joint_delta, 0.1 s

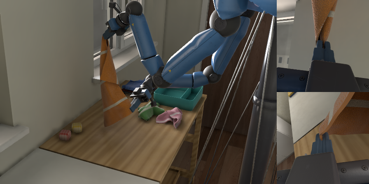R joints -23 11 75 67 -64 -60, 486 152 170, 7 92 -38, 90 -22 -37, 3. L joints -5 35 121 8 -107 170, 643 132 512, 73 -20 -65, 33 94 8, 4. Torso joints 757. Base. Camera -154 1469 875, 39 -84 -39, -90 -43 4

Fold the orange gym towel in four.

R487485539505485565497 L495511476491505503497 B500500500
